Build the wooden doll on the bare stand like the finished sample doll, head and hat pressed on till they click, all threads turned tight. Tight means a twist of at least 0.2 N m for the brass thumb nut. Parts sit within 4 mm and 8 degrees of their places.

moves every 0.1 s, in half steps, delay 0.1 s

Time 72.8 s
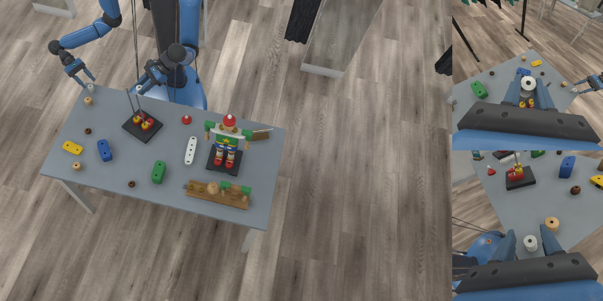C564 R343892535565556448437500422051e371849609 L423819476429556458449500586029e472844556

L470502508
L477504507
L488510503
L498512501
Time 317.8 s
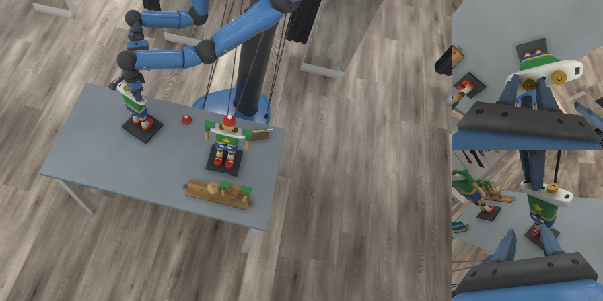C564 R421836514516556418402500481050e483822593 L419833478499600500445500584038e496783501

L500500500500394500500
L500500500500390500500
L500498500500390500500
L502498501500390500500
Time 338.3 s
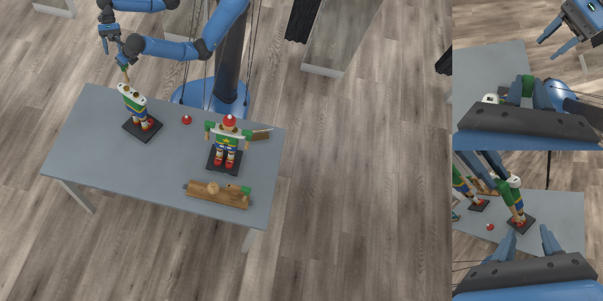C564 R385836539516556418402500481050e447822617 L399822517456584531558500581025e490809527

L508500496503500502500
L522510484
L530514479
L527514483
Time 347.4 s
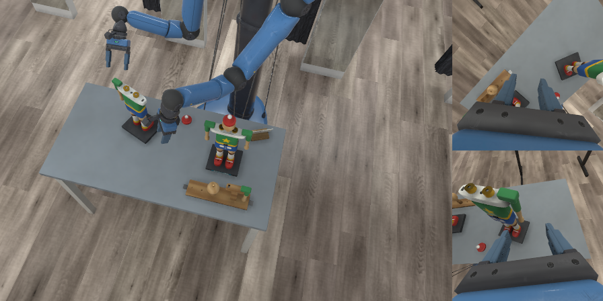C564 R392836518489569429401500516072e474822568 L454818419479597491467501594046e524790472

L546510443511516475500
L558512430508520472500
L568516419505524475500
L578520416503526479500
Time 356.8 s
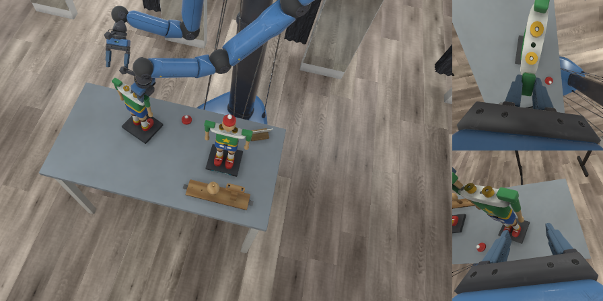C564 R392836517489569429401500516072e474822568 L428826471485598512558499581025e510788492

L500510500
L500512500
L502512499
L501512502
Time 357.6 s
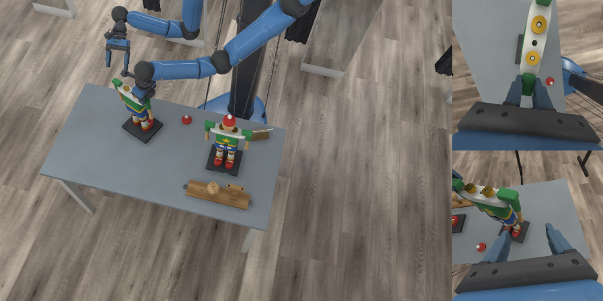C564 R392836517489570429401500516072e474822568 L429831471485598511558500581025e511789493

hold
L500502503
L500504503
L500504503
L500504503
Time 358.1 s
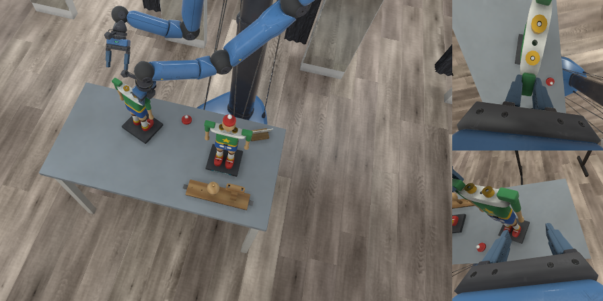C564 R392836517489570429401500516072e474822568 L429831471485598511558500581025e511789493

hold
hold
L500502503500500500510
L500502503500500500509
hold
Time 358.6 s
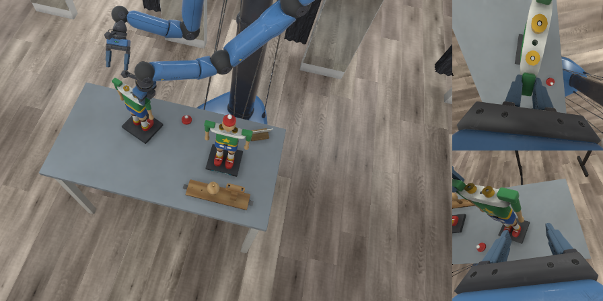C564 R392836517489570429401500516072e474822568 L429832471484598511558500582025e511790493

hold
hold
hold
L502496499
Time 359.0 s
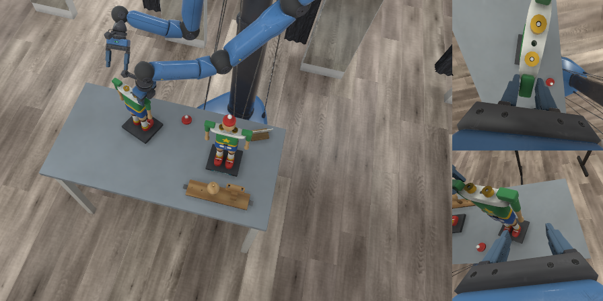C564 R392836517489569429401500516072e474822568 L428832472484598511558500581034e511790493

L503482497
L503468497
L505456496501500502500
L508448494503498503540
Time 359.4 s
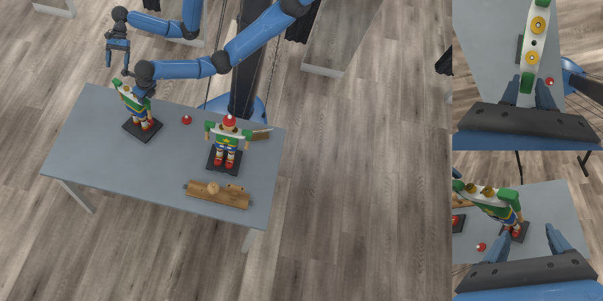C564 R392836517489570429401500516072e474822568 L429827471484598511558500581034e511789492

L521454485506494508540
L535468473510490515540
L552480459514484522540
L570484446518480527529
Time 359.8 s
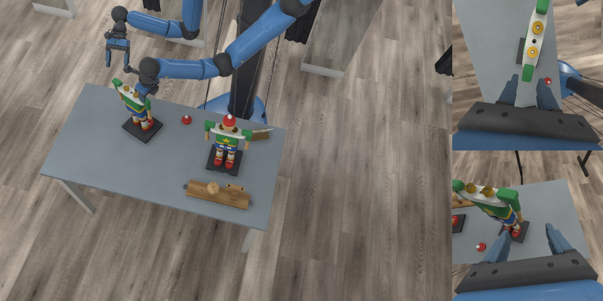C564 R392836517489569429401500516072e474822568 L434818467475595515553500585054e518795488

L585484439517474530500
L592484433513470528500
L597482429509470523500
L598480427507470518500
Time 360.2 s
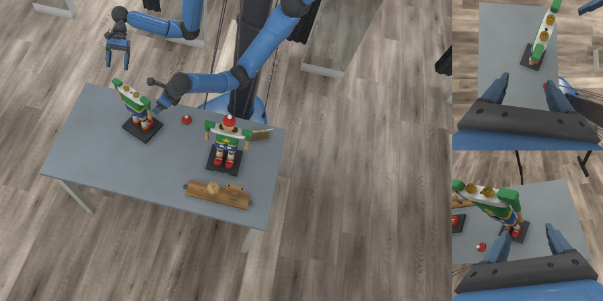C564 R392836517489569429401500515072e474822568 L451815455454587518537500593075e533804485

L596480424505474512500
L592484420503478510500
L590488414502480512500
L589492410502484512500
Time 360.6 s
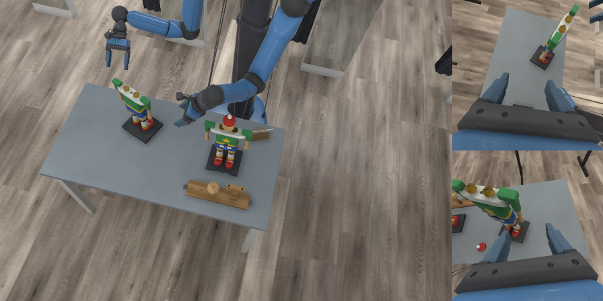C564 R392836517489569429401500516072e474822568 L474811436440579510516500599075e551810481

L584498408501490510500
L582502405501492510500
L578504403501492510500
L576506401501494507500
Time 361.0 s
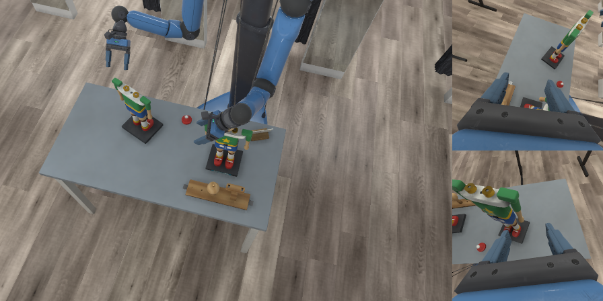C564 R392836517489569429401500516072e474822568 L493810415432574506508500600075e559809473

L575510400500496506500
L574512398498496504500
L572512400500494503500
L571514401
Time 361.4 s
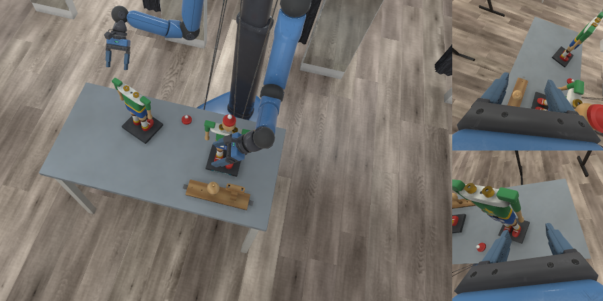C564 R392836517489569429401500516072e474822568 L510813393429570504505500600075e566801461

L564514409498496501500
L554512421
L542510438
L531506456499498498500
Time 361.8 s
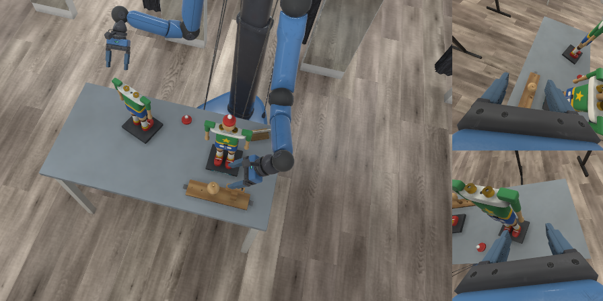C564 R392836517489569429401500516072e474822568 L523816374428569502503500600075e572791449

L515502477
L505500493
hold
hold
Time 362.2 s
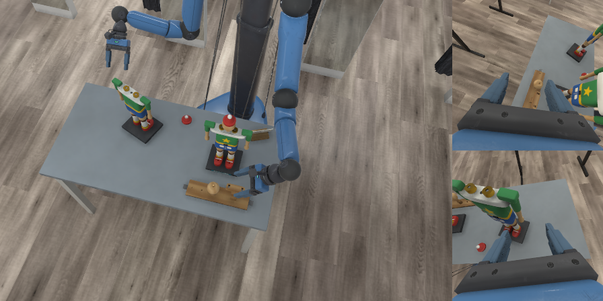C564 R392836517489570429401500516072e474822568 L526816369428570502502500600075e572788447

hold
R500506500e500506500 L498506501e500506500
R500516500e500516500 L500516500e500516500
R500528500e500530500 L500528500e500528500
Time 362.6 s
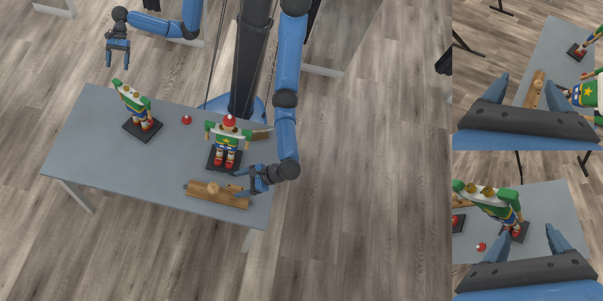C564 R392836517489569429401500516072e474822568 L526817369428570501502500600075e572789447

R500538500e500538500 L500538500e500538500
R500546500e503542500 L500546500e500542500
R500552500e503542500 L500552500e500542500
R501546502e503542500 L500546500e500542500
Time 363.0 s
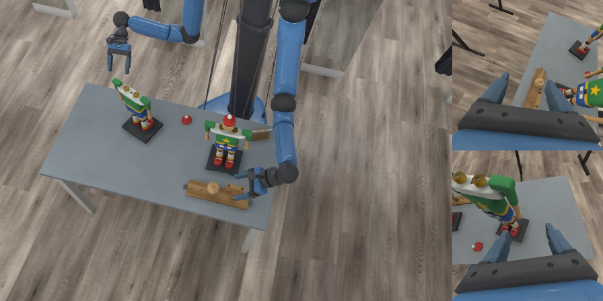C564 R392846517489569429401500516072e474832568 L526827369428570501502500600075e572799447

R501540502e500542500 L500540500e500542500
R500540500e500542500 L500538500e500542500
R500540500e500542500 L500540500e500542500
R500540500e500542500 L500540500e500540500
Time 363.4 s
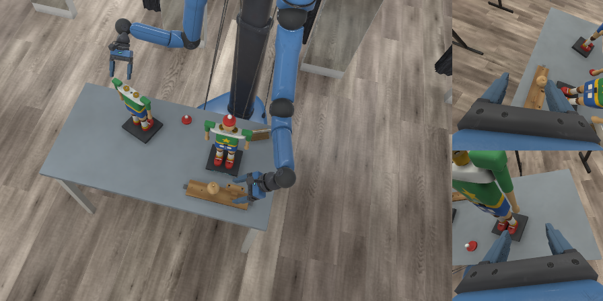C564 R392855517489569429401500516072e474839568 L526835369428570501502500600075e572806447

R500540500e500540500 L500540500e500540500
R500538500e500540500 L500538500e500540500
R500540500e500540500 L501540502e500540500
R501540502e500540500 L501540502e500540500
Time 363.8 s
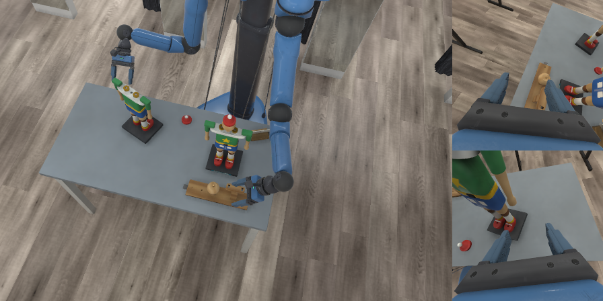C564 R392865517489569429401500516072e474850568 L526845369428570501502500600075e572817447

R501538502e500540500 L500538500e500540500
R500536500e500540500 L500536500e500540500
R500538500e500540500 L500536500e500540500
R500540500e500540500 L500540500e500540500
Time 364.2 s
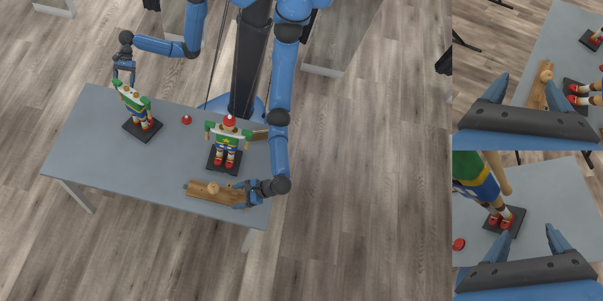C564 R392873517489569429401500516072e474857568 L526853369428570501502500600075e572824447

R500536500e497540500 L500536500e500540500
R500526500e494540500 L500526500e500538497
R500514500e497524500 L500514500e500524497
hold
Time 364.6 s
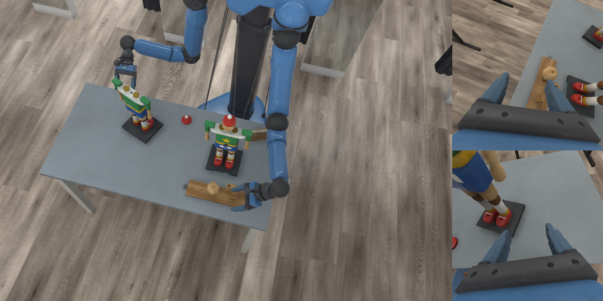C564 R392880517489570429401500516072e474866568 L526861369428570501502500600075e572833447

hold
hold
hold
hold
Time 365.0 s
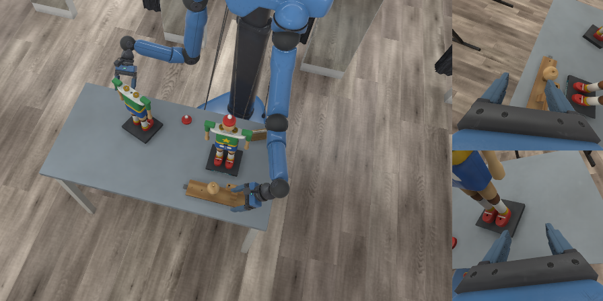C564 R392881517489569429401500516072e474867568 L526861369428570501502500600075e572833447

R499478498497500500500
R498454494493500501500
R497432490490498501500
R497416487487498500500
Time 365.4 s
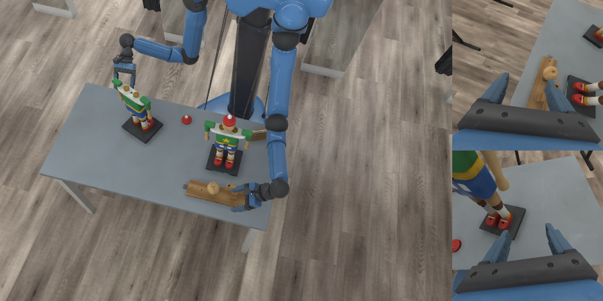C564 R392872516489566426401500515072e470866567 L526861369428570501502500600075e572833447

R497396484484498503500
R499384477481496503500
R502380472481494503500
R506380466481494503500
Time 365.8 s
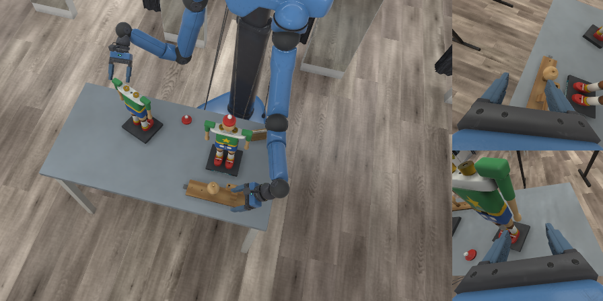C564 R391851512489557419401500513072e463865567 L526861369428570501502500600075e572833447

R512384458483492501500
R521392451483488501500
R531408440486486502500
R540426432490484501500
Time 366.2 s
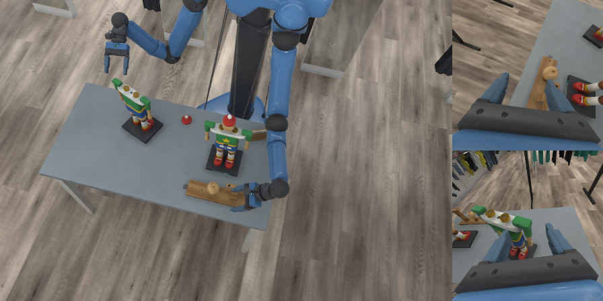C564 R396824500496546411400500505072e447860562 L526861369428570501502500600075e572833447

R554446421496480498500
R566464413500476500500
R574482408504476502500
R576498407508476501500
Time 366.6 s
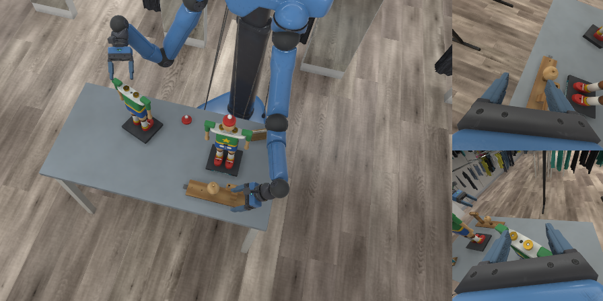C564 R409815481510546412401500488072e442856551 L526861369428570501502500600075e572833447

R580510409511478501500
R581520410513478502500
R580528412511480504500
R578532416511482504500
